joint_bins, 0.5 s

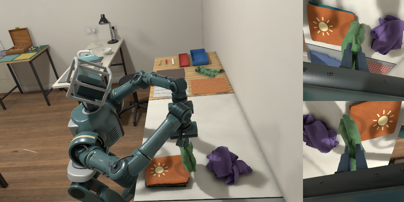R joints 109 44 -78 78 -68 107 -50, 494 -228 251, 0 26 -96, -100 -4 -1, 10. L joints 125 -13 -110 41 136 -94 -35, 491 -106 251, 1 -11 -99, 100 5 0, 8. Torso joints 254. Base. Camera 503 -1007 950, -13 85 -51, 99 7 -14

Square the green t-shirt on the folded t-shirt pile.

124 133 128 137 127 123 131 12 127 134 129 143 126 136 134 10 128 128 128 128
